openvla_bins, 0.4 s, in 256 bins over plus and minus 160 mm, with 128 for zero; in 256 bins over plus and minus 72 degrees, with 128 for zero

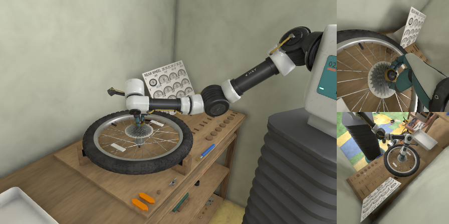R -136 43 1085, -5 89 45, 16 -43 89, 36, tips 8 21 124, 24 71 125, 6 72 125, -11 43 56, -22 42 51. Base. Camera 1477, 4 -89 -45

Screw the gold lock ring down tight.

127 128 128 127 158 143 50 131 123 130 128 132 129 128 129 128 128 128 128 128 128 128 128 128 128
